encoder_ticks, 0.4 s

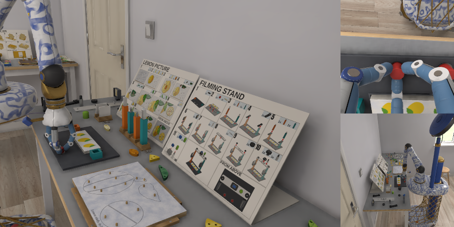R joints 53 39 -4 131 16 11 -134, 248 -278 29, 1 0 -100, 45 89 1, 16, tips 0 -16 145, 14 8 145, -14 8 145. Torso joints 591. Base. Camera 86 -1207 476, 51 79 -33, 85 -53 4
2649,2489,2005,3534,2227,2172,521,16,0,-16,145,14,8,145,-14,8,145,591,0,0,2048

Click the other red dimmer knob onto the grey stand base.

2655,2505,2011,3531,2228,2160,520,0,0,-5,139,1,-1,138,-1,-1,137,590,0,0,2048
